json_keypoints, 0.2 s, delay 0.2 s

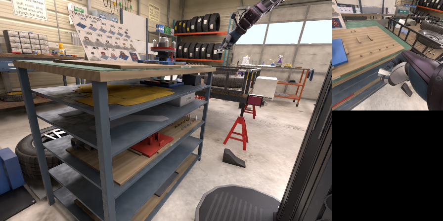R 356 -346 965, 37 34 -86, 58 -81 -8, 7, tips 13 26 104, 14 54 106, 6 38 52, -9 36 47, -19 36 43. Base. Camera 98 605 891, 51 -81 -30, -84 -55 5
{"arm": {"points": [312.1, -386.8, 1068.9, 348.6, -334.7, 966.3, 364.1, -356.6, 964.2], "thumb": [12.7, 26.1, 104.5], "index": [13.6, 53.6, 105.5], "middle": [5.6, 37.6, 52.1], "ring": [-8.9, 36.0, 47.1], "little": [-18.5, 35.5, 42.9]}, "base": [0.0, 0.0, 0.000]}

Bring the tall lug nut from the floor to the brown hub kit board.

{"arm": {"points": [312.2, -386.4, 1117.0, 350.7, -337.2, 1014.1, 362.2, -353.5, 1012.5], "thumb": [13.8, 35.2, 101.8], "index": [13.8, 44.8, 102.6], "middle": [5.6, 37.7, 52.5], "ring": [-8.6, 35.8, 47.2], "little": [-18.2, 35.6, 43.0]}, "base": [0.1, 0.0, 0.000]}
